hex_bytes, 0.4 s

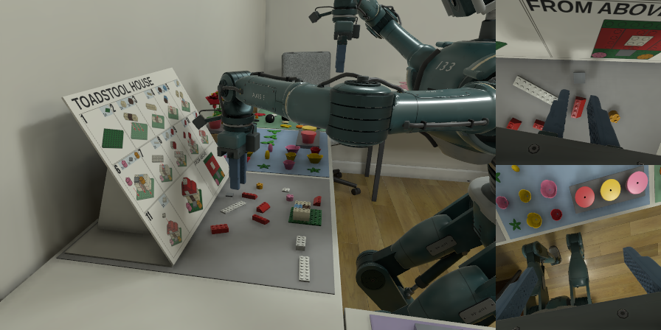R 266 105 1119, 0 100 0, 20 0 98, 110. L -17 325 775, 1 100 1, 37 -1 93, 25. Base. Camera 363, 0 35 94, 100 -1 0

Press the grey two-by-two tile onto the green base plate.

8008008008008008000008A381486B7F57F8560C6C800800800
